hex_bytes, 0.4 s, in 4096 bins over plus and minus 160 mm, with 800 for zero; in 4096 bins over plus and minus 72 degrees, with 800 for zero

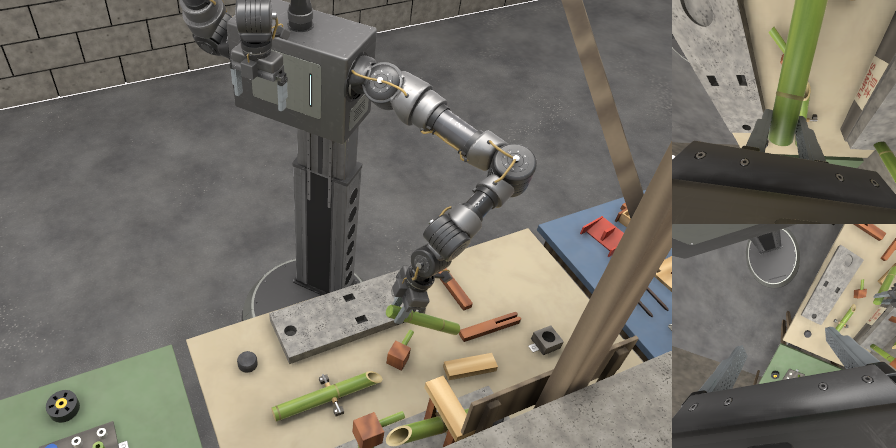R -156 897 1259, 0 100 0, 88 0 -47, 110. L 191 1334 962, -29 96 -5, 15 0 -99, 33. Base. Camera 1551, 2 72 69, 100 -3 0

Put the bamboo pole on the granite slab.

80080080080080080000022360F7EC86153B88ED13800800800
